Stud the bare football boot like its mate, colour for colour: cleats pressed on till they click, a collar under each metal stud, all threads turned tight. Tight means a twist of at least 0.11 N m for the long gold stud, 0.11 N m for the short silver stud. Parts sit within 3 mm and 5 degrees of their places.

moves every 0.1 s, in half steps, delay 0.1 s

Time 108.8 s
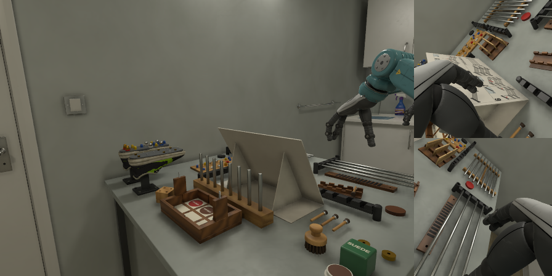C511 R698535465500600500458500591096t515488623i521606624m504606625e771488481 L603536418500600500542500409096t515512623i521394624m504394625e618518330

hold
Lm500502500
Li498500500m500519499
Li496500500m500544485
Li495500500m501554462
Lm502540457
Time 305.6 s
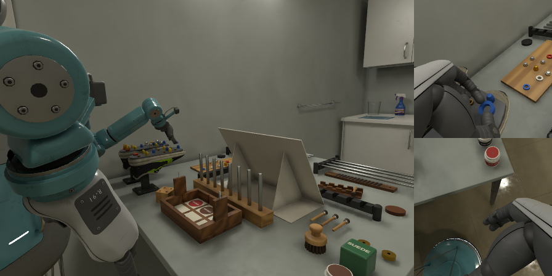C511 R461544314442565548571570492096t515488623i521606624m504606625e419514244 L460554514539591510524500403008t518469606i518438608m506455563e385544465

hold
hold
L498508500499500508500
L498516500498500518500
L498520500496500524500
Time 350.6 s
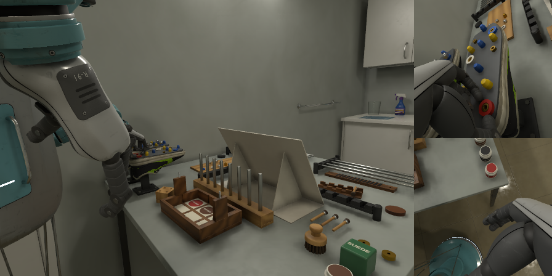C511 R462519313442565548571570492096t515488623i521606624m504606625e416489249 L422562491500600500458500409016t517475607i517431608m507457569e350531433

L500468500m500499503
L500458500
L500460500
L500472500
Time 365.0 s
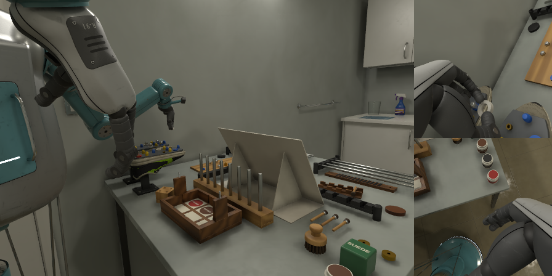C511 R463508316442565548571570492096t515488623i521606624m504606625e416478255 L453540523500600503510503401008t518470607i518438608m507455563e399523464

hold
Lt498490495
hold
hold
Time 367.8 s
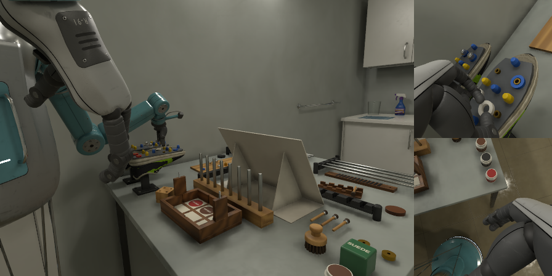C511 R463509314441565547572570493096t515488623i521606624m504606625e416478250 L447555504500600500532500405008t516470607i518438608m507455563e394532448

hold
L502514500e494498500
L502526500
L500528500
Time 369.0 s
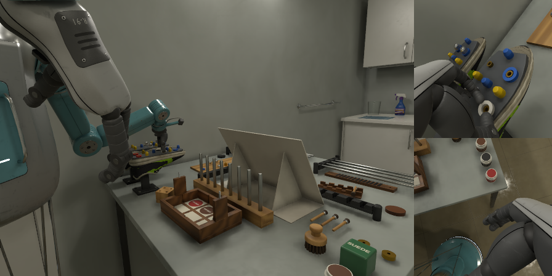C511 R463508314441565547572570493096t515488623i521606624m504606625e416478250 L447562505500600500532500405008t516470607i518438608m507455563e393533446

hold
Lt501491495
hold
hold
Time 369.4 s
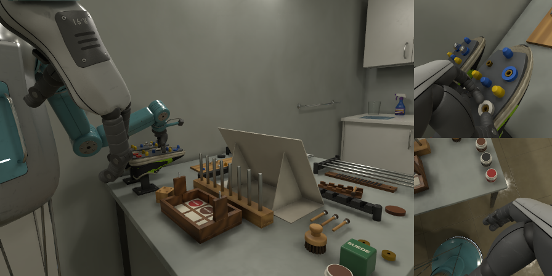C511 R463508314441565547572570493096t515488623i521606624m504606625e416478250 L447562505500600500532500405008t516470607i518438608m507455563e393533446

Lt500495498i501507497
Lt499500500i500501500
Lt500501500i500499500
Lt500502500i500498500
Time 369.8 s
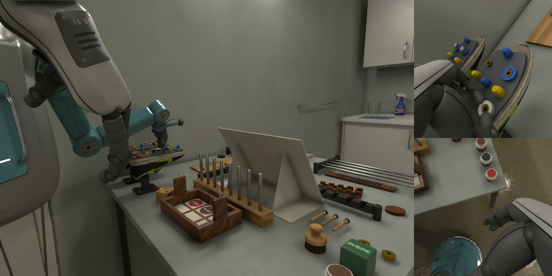C511 R463508314441565547572570493096t515488623i521606624m504606625e416478250 L447562505500600500532500405008t516470607i518438609m507455563e393533446

Lt500503500i500497499
Lt500504500i500497500
Lt500504500i499495500m500501504
Li499496500m500502507
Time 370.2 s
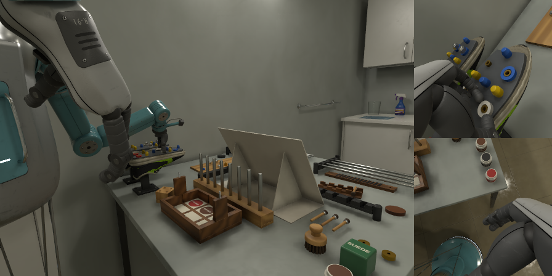C511 R463508314441565547572570493096t515488623i521606624m504606625e416478250 L447562505500600500532500405014t516473607i518434608m507455563e393533446

Lt501501500m500502507
Lm500500506
Lm500499504
Lm500499503
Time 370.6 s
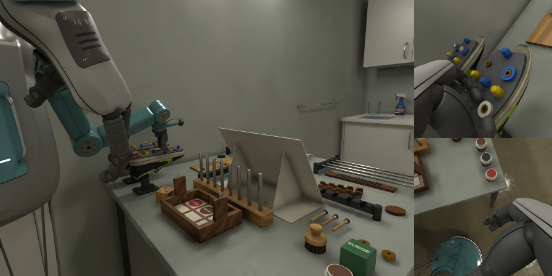C511 R463508314441565547572570493096t515488623i521606624m504606625e416478250 L447562505500600500532500405016t517475607i517431608m507457572e393533446

hold
hold
L500476500
L500454500500502500500t500501500i500499500
L500440506500514500500
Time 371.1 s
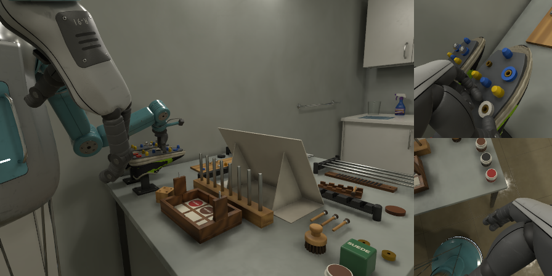C511 R463509314441565547571570493096t515488623i521606624m504606625e416478250 L447561505500600500532500405017t517475607i517431608m507456574e393533446

L501438512500526500500
L502442520500534500500
L504448524500536502500
L504456528500532502500e484474529
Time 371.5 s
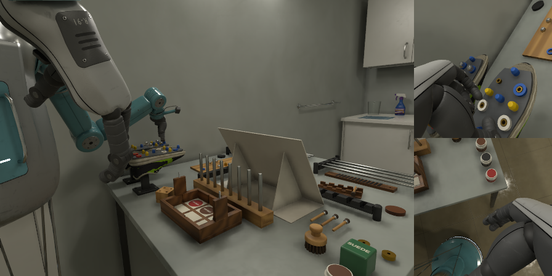C511 R463508314441565548571570493096t515488623i521606624m504606625e416478250 L447548507500600501516501401018t517476607i517430608m507456574e392530451

L506462528502526500500e488476527
L503478518
L500492506500506500500
hold
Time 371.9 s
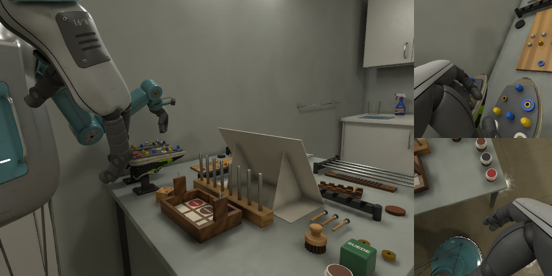C511 R463509314441565548571570493096t515488623i521606624m504606625e416479250 L448541512500600501498501400018t517476607i517430608m507456574e390525456

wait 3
L500502500
hold
L500502500
hold
hold
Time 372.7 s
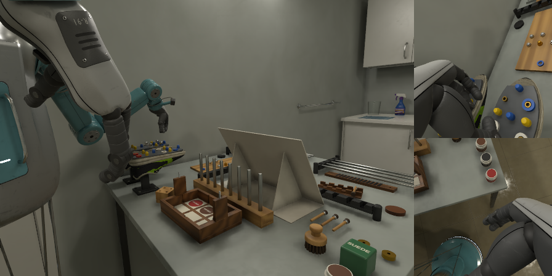C511 R463508314441565547572570493096t515488623i521606624m504606625e416478250 L448541512500600501497501400018t517476607i517430608m507456574e389525456

hold
Le491492507
Le474474522
Le463458533
Le461448537
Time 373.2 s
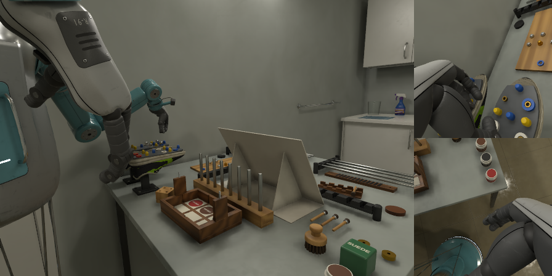C511 R463509314441565548571570493096t515488623i521606624m504606625e416478250 L448541512500600501497501400018t517476607i517430608m507456574e387523458

Le463444535
Le467440535
Le473438532
Le476436530
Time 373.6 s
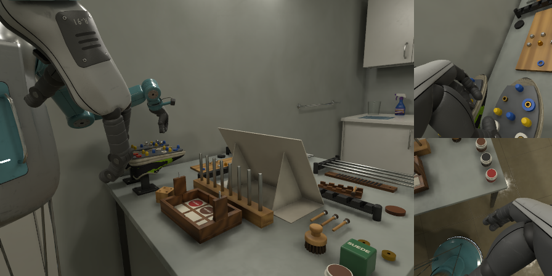C511 R463509314441565548572570493096t515488623i521606624m504606625e416478250 L448541512500600501497501400018t517476607i517430608m507456574e379511466

Le480436528
Le484436525
Le492450519
hold
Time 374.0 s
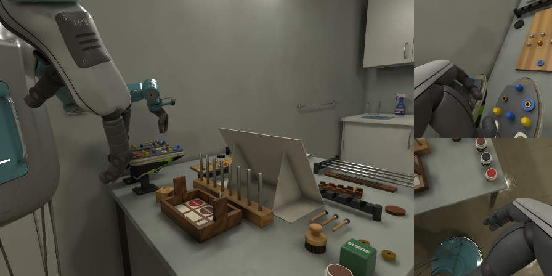C511 R463509314441565548571570493096t515488623i521606624m504606625e416479250 L448541512500600501497501400018t517476607i517430608m507456574e375498472

hold
hold
B500503499
B500511496
B500524491
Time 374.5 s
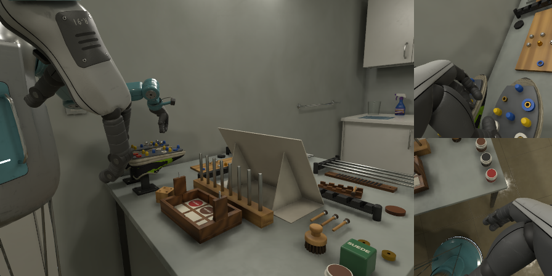C511 R463508314441565548572570493096t515488623i521606624m504606625e416479251 L448541512500600501497501400018t517476607i517430608m507456574e375495473

L502504504 B500538486
B500549482
B500556479
B500560478
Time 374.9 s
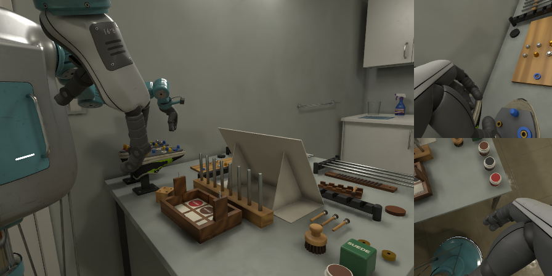C511 R467508324443565550571569490096t515488623i521606624m504606625e418479263 L460541523500600501493501400018t517476607i517430608m507456574e385495487

B501561477
B501559478
B500554480
B500546483
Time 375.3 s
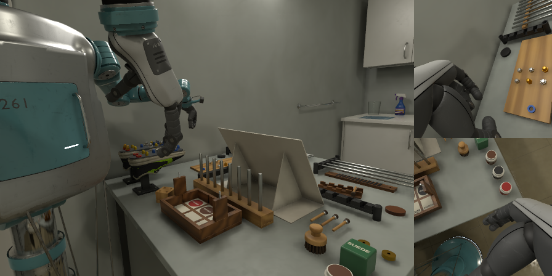C511 R475508342447565554570570485096t515488623i521606624m504606625e422479284 L482541541500600501486501401018t517476607i517430608m507456574e405495510

B500535487
B500523491
hold
hold
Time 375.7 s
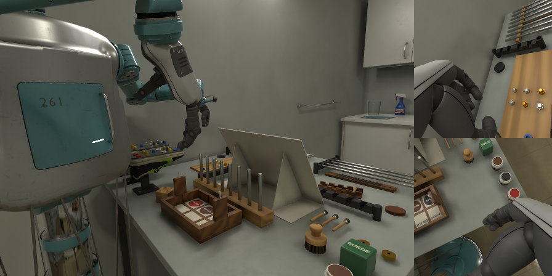C511 R481509353449565556570570482096t515488623i521606624m504606625e425479297 L496541551500600501482501402018t517476607i517430608m507456574e418495523

hold
hold
hold
hold
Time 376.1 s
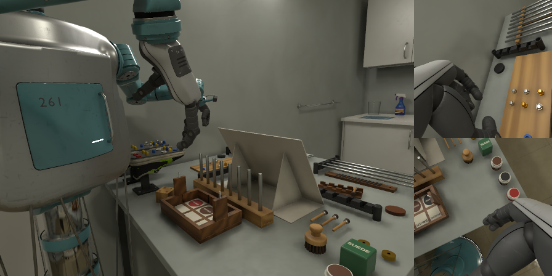C511 R480508352449565556570569482096t515488623i521606624m504606625e425478297 L496540550500600501482501402018t517476607i517430608m507456574e418495523

hold
hold
hold
hold
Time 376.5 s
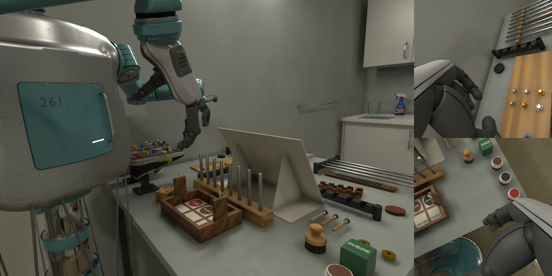C511 R480508352449565556570570482096t515488623i521606624m504606625e425479297 L496541551500600501482501402018t517476607i517430608m507456574e418495523

L494518502500496500500e499520492
L488540505500490500500e499540484
L487562507500476500500e510564473
L489576507500460500500e524566472
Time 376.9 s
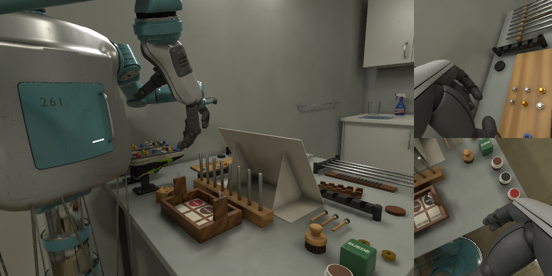C511 R480508352449565556570570482096t515488623i521606624m504606625e425478297 L495545551500600501486501401018t517476607i517430608m507456574e417499522

L488582505500452500500
L486584505500448500500
L487584507500446500500e541530485
L489584507500446500500e547528484
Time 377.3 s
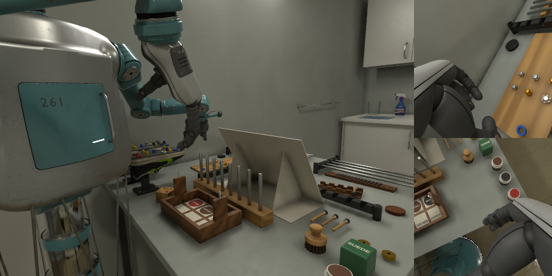C511 R480509352449565556570570482096t515488623i521606624m504606625e425479297 L492561553500600500518501402018t517476607i517430608m507456574e424511516

L489584507500448500500e550534476
L489586507500448500500e552536470
L490582505500452498500
L492576505500458498500
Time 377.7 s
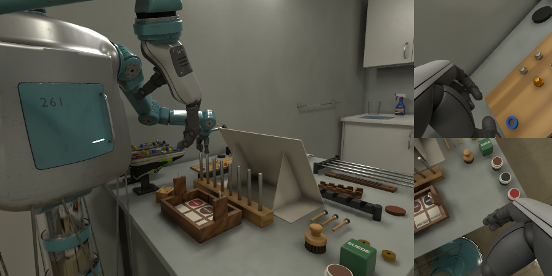C511 R480508353449566556570569482096t515488623i521606624m504606625e425478297 L489579554500600500554500416018t517476607i517430608m507456574e434518511

L494564500500472500500
L496550500500486500500
L498528500
hold
